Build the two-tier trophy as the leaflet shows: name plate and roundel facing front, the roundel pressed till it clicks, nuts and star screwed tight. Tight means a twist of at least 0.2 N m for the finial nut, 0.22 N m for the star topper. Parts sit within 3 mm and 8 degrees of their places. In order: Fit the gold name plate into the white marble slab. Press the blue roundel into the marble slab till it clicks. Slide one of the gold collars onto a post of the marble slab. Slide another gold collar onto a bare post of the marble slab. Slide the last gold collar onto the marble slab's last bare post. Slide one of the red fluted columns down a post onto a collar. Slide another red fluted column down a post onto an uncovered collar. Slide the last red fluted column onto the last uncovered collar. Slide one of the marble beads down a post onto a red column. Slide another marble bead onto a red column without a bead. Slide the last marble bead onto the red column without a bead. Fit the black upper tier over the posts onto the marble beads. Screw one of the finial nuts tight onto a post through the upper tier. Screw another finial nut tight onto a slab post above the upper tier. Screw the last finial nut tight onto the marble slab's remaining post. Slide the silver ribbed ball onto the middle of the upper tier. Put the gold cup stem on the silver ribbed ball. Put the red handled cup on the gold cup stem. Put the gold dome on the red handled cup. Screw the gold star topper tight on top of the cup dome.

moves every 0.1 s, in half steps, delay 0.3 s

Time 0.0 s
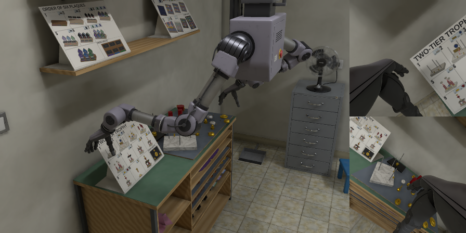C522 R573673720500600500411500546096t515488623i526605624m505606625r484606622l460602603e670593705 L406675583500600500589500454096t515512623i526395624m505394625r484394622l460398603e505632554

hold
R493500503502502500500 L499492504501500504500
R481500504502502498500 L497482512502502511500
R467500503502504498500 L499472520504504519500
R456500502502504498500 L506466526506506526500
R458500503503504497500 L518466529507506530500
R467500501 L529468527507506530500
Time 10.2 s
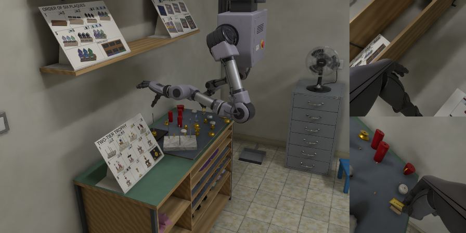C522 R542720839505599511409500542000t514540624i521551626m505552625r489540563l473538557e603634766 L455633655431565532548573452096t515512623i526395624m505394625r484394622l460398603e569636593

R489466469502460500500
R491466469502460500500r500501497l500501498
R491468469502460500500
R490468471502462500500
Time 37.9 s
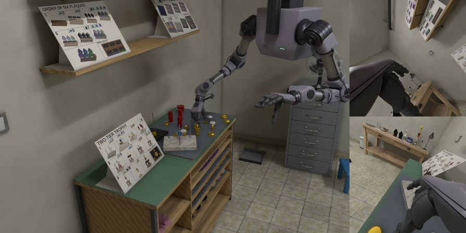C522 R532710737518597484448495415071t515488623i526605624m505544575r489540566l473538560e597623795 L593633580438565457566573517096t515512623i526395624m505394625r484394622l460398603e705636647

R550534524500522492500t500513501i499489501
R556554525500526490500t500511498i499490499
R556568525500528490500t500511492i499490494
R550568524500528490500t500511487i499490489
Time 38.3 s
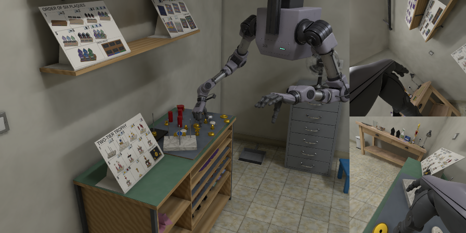C522 R536712739519597482442497418059t515497624i525596626m505544574r489540566l473538560e599622797 L592633580438565457566573517096t515512623i526395624m505394625r484394622l460398603e705636647

R531556515501520494500t500508488i499491486
R515540507t500503493i500496493
R502522500t500501500i500499500
R500508500500500500500t501505499i500496500m500500499r500500499l500500499
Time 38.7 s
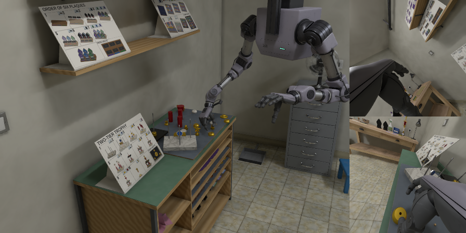C522 R547725744522595478427501431036t515512615i524582618m505544574r489540566l473538560e608625794 L593633580438565457566573517096t515512623i526395624m505394625r484394622l460398603e705636647

Rt500501498i500499498m500499500r500499500l500499500
Rt500502499i500498499r500500499l500500499
Rt500505499i500495499m500500498r500500498l500501498
Rt500499499i500500498m500501500r500501500l500501500
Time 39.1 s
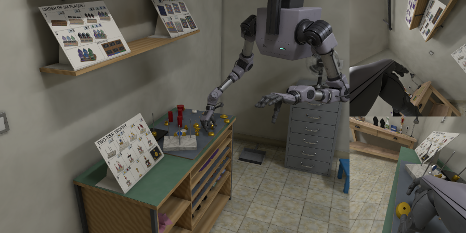C522 R547729745522595478426502433030t516516611i524577613m505544574r489540566l473538559e610628791 L593633580438565457566573517096t515512623i526395624m505394625r484394622l460398603e704636647

R500506500t500498499r500500501l500500501
R500520500m500500501
R500530500
R500536500
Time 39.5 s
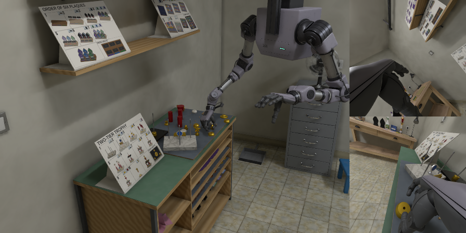C522 R547729745522595478426502432027t515518609i523575611m505544573r489540565l473538558e609627791 L593633580438565457566573517096t515512623i526395624m505394625r484394622l460398603e705636647

R500532500
R500524500
R500514500
hold
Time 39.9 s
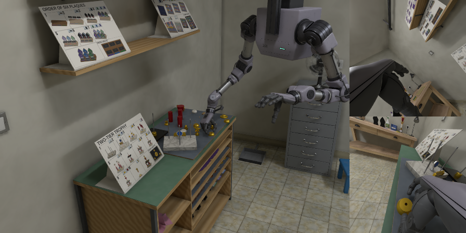C522 R547735745522595478426502432031t515515609i524577610m505544574r489540566l473538559e608630787 L593633580438565457566573517096t515512623i526395624m505394625r484394622l460398603e704636648

R500502500
Rt500501499i500499499
Rt500505499i499495499
Ri500495500
Rt500504500i500495500
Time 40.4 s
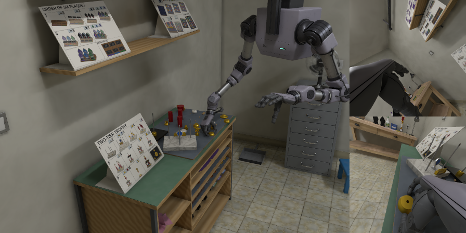C522 R547738745522595478426502432031t515515609i524577610m505544574r489540566l473538559e606632785 L593633580438565457566574517096t515512623i526395624m505394625r484394622l460398603e704636647

Rt500501500i500500501
Rt501504500i500497499m500500499r500500499l500500499
Rt501508498i500493497m500500497r500500497l500500497
Rt501510498i499490496
R500498500m500500497r500500497
R500488500t501511498i499490497m500500497r500500497l500500498
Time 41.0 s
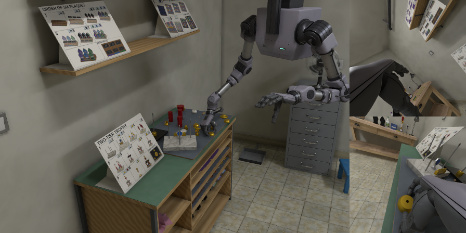C522 R547738745522595478426502432024t515519609i523573610m505544573r489540566l473538559e606632785 L592633580438565457566573517096t515512623i526395624m505394625r484394622l460398603e705636647

R500476502m500500497l500500498
R500464502m500500497r500500497l500500498
R500456500m500500497r500501497l500501498
R500462498
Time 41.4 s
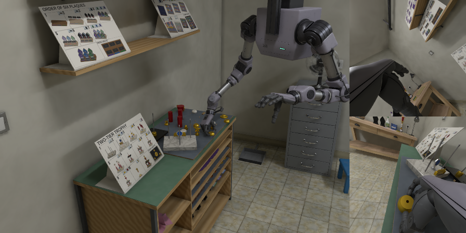C522 R547736745522595478426502433023t515520609i523572609m505544569r489540561l473538556e607632785 L593633580438565457566574517096t515512623i526395624m505394625r484394622l460398603e705636647

R500472498m500500497r500501497l500501498
R500486500
hold
Rm500501498r500501499l500501499
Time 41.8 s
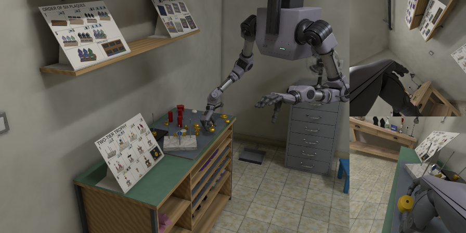C522 R547728745522595478426502432023t514521609i523573609m505544566r488541558l473539553e610627792 L593633580438565457566573517096t515512623i526395624m505394625r484394622l460398603e705636647

hold
R498498498
R492484492
R483464486
R470438477
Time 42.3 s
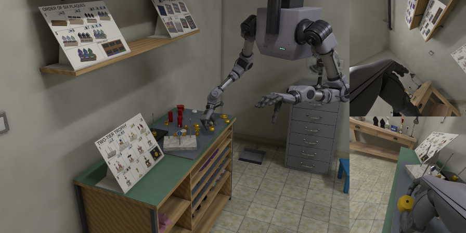C522 R548727745522595478426502432023t514521609i523573609m505545563r488542556l472540552e610626792 L593633580438565457566573517096t515512623i526395624m505394625r484394622l460398603e705636647

R464420471498502500500
R459408466
R453406463
R447410455498502500500
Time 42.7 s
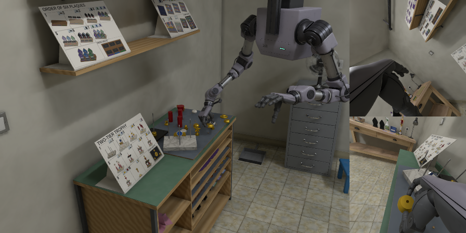C522 R543718741522595478426502433023t514521609i523573609m505545563r488542556l472540552e609625795 L593633580438565457566574517096t515512623i526395624m505394625r484394622l460398603e705636647

R440420449
R430440439498502502500
R419460432
R414482427498502500500
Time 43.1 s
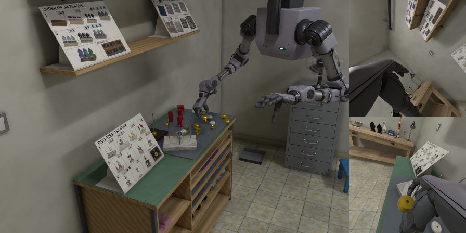C522 R533700733522595477425501434023t514521609i523573609m505545563r488542556l472540552e604620800 L592633580438565457566574517096t515512623i526395624m505394625r484394622l460398603e705636647

R414494429
R412498426500502500500
R414500427500502502500
R418500430500502502500
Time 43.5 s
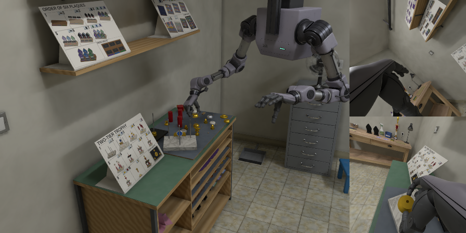C522 R515692717522594475424501435023t514521609i523573609m505545563r488542556l472540552e592632783 L593633580438565456566573517096t515512623i526395624m505394625r484394622l460398603e704636648

R426500438500502502500
R446506457
R469514474
R490514491t503511497r500501500l500501499
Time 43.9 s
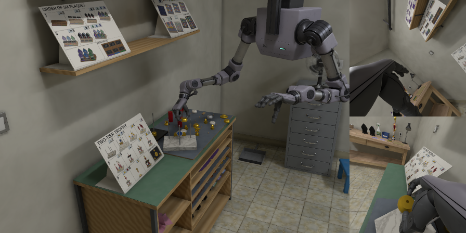C522 R498692703522594474424500436023t514521609i523572609m505545563r488542556l472540552e580638762 L592633580438565456566574517096t515512623i526395624m505394625r484394622l460398603e704636648

hold
hold
hold
hold
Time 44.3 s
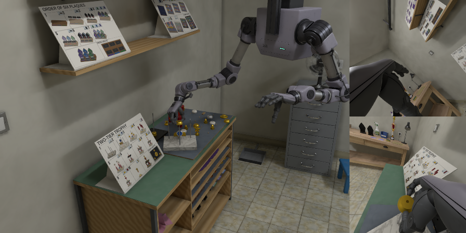C522 R494694699521594474423500436023t515521609i523573609m505545563r488543556l472540551e577639756 L593633580438565457566574517096t515512623i526395624m505394625r484394622l460398603e704636648

R500508502
R500518502498502500500
R500520502
R500518500
R500512500
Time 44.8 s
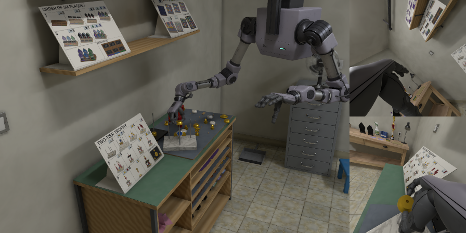C522 R494695699521594475423500436023t515521609i523573609m505545563r488543556l472541551e577639756 L592633580438565457566574517096t515512623i526395624m505394625r484394622l460398603e705636647

hold
hold
R500518500
R500538498
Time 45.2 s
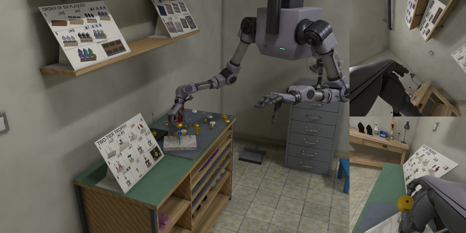C522 R494699700521594474423499436024t515520609i523572609m505545563r488543556l472541551e577639755 L593633580438565457566573517096t515512623i526395624m505394625r484394622l460398603e705636647

R500562498
R500578500
R500590500
R500590500
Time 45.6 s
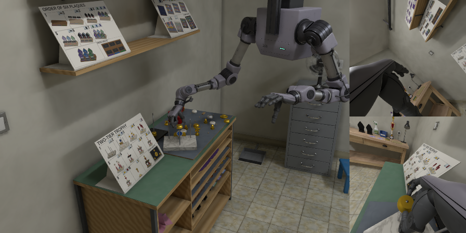C522 R494702700521594473423499436023t516520609i523572609m505545563r488543556l472541551e576639754 L593633580438565457566573517096t515512623i526395624m505394625r484394622l460398603e705636647

R500580500
R498566500
R498548500
R500530500
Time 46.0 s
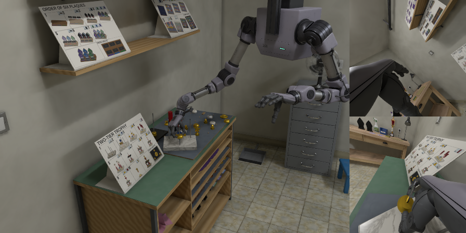C522 R494720700521594473423499436023t515520609i523572609m505545563r488543556l472541551e571638746 L593633580438565457566573517096t515512623i526395624m505394625r484394622l460398603e704636648

R500514498
hold
hold
hold
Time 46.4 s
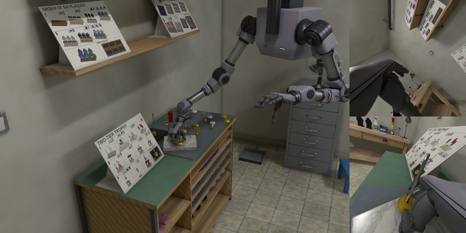C522 R494730700521594473423499436023t515520609i523572609m505545563r488543556l472541551e563634739 L592633580438565457566574517096t515512623i526395624m505394625r484394622l460398603e704636648

Rt501506499i500495499
Rt500501500i500499500
Rt500499500i500501500
R500502500
Rt500499500i500502500
Ri500502500
Rt500497500i500503500
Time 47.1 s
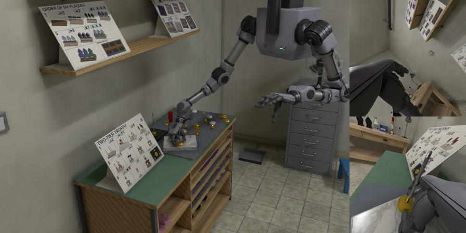C522 R494731699521594474423499436025t516519609i523573610m505545563r488543556l472541551e562633738 L592633580438565457566573517096t515512623i526395624m505394625r484394622l460398603e705636647

Rt500497500
Ri500501500
Rt500498500
R500490500
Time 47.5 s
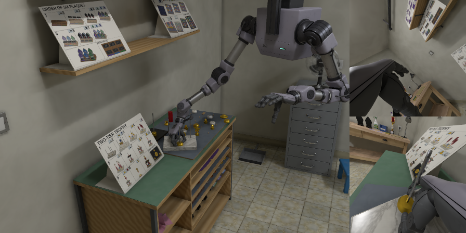C522 R494731699521594473423499436028t516517608i524576609m505545563r488543556l472541551e562633738 L593633580438565457566574517096t515512623i526395624m505394625r484394622l460398603e705636647

R500474500
R502450500t500501500m500499504r500498504l500498503
R502424500m500499506r500497506l500499504
R500404500m500500507r500497507l500499504
R500398500m500500506r500499505l500499505
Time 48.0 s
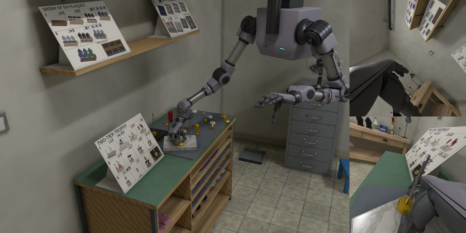C522 R494728699521594474423499436031t516515608i524576609m505545563r488543556l472541551e565635740 L592633580438565457566574517096t515512623i526395624m505394625r484394622l460398603e705636647

R503396503m500500505r500500504
R510406510m500499504l500499504
R514422518500504500500t500499501i500502501r500500502l500499502
R519442525500516500500m500500501
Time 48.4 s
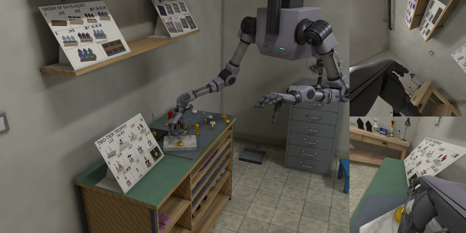C522 R494708700520594474423499437029t516516608i524576609m505544571r489540564l473539556e577639753 L592633580438565457566574517096t515512623i526395624m505394625r484394622l460398603e705636647

R527458533498528498500
R534472541498534498500
R537478545500536498500
R540480548500536498500
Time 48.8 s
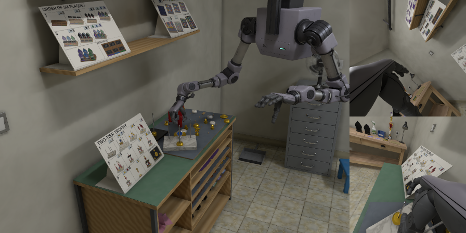C522 R496694703518595473420499440030t516515609i524578610m505543574r489540566l473538559e581639761 L592633580438565457566574517096t515512623i526395624m505394625r484394622l460398603e705636647

R537484543500532500500
R531488536500526500500
R519492523500518500500
hold
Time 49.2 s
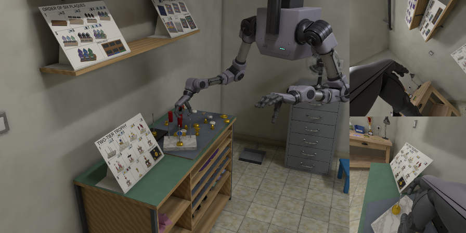C522 R505688713512594469406500465031t516515609i524578610m505543574r489540566l473537559e596637775 L593633580438565457566573517096t515512623i526395624m505394625r484394622l460398603e705636647

R502500502
hold
hold
B496499496
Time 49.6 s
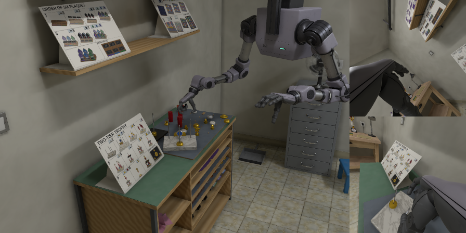C522 R508686717508594468403500475031t516515609i524578610m505543574r489540566l473537559e599636778 L593633580438565457566573517096t515512623i526395624m505394625r484394622l460398603e705636647

B486497486
B470495472
B455493458
B446492450
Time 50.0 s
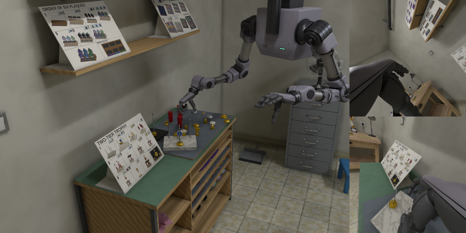C522 R508686717508594468403500475031t516515609i524578610m505543574r489540566l473537559e600636778 L592633580438565457566574517096t515512623i526395624m505394625r484394622l460398603e705636648

B441491445
B442492446
B450493453
B462494464
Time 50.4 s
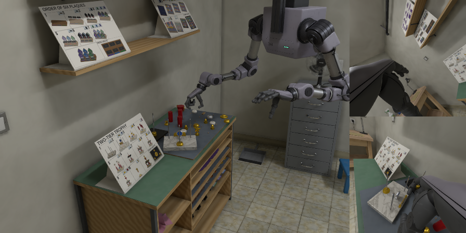C522 R523686742505594467401500486031t516515609i524578610m505543574r489540566l473537559e621636793 L593633597434565464567573510096t515512623i526395624m505394625r484394622l460398603e711636652

B478496479
hold
hold
hold
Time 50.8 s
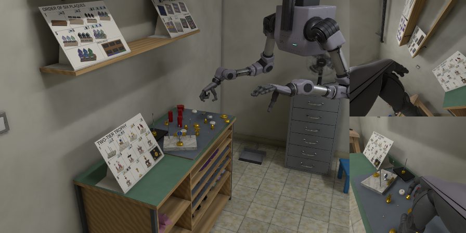C522 R549687774500594467400500500031t516515609i524578610m505543574r489540566l473537559e654636810 L597633620429566473568573500096t515512623i526395624m505394625r484394622l460398603e722636657

hold
hold
hold
R512514509500508500500
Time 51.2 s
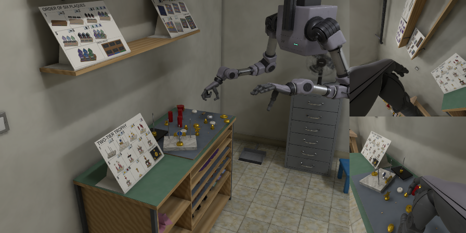C522 R549686774500594467400500500031t516515609i524578610m505543574r489540566l473537559e653636809 L597633620429565474568574500096t515512623i526395624m505394625r484394622l460398603e722636657

R528532519500518500500
R545550529500530498500
R553560537500536498500
R558568542500540500500
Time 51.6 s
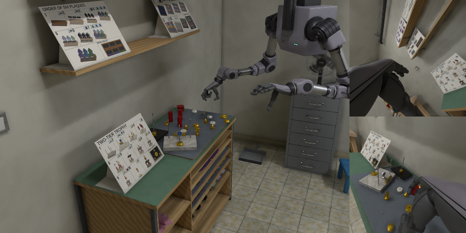C522 R550687774499594467400500502031t516515609i524578610m505543574r489540566l473537559e654636809 L597633620429565474568574500096t515512623i526395624m505394625r484394622l460398603e722636657

R560570543502542500500
R559568538502540498500
R559570538500542498500
R560570543500542500500
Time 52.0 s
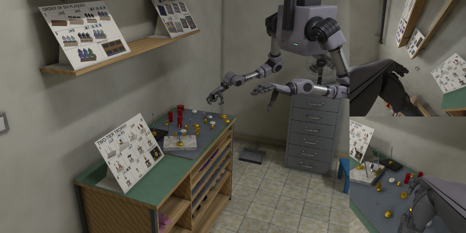C522 R560699782492594468403501526031t516515609i524578610m505543574r489540566l473537559e666636806 L597633620429565474568573500096t515512623i526395624m505394625r484394622l460398603e722636657

R558568542502540500500
R558568540502540498500
R552564534500538500500
R537554525500528500500
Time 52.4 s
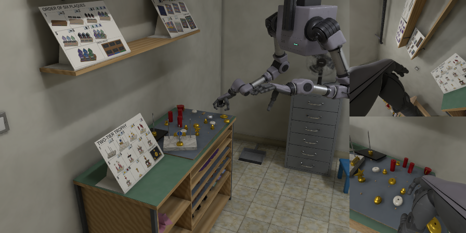C522 R571713791484595472415502553031t516515609i524578610m505543574r489540566l473537559e674636801 L597633620429565474568573500096t515512623i526395624m505394625r484394622l460398603e722636657

R517540514500514500500
R505522505
hold
hold
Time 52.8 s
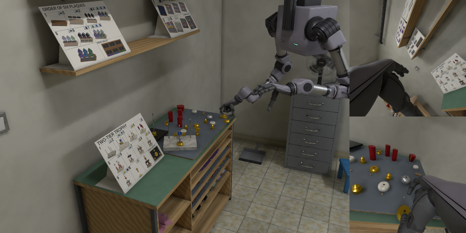C522 R582726798479595477431502572031t516515609i524578610m505543574r489540566l473537559e677636798 L597633620429565474568573500096t515512623i526395624m505394625r484394622l460398603e722636657

R498500500
R498502500
R498512500
R498524498
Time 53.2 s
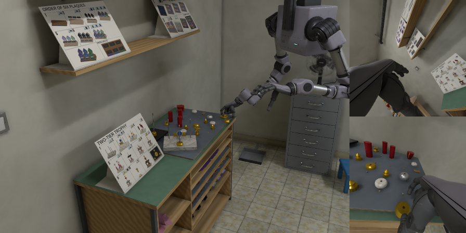C522 R583729799478595478432502574031t516515609i524578610m505543574r489540566l473537559e676637797 L597633620429565474568573500096t515512623i526395624m505394625r484394622l460398603e722636657

R498534498
R500536500
R502530502
R500520502
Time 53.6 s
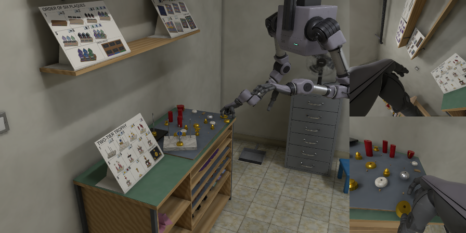C522 R582731799478595478432502573031t516515609i524578610m505543574r489540566l473537559e674638796 L597633620429565474568573500096t515512623i526395624m505394625r484394622l460398603e722636657

R500510500
hold
hold
Rt500501499i500498499
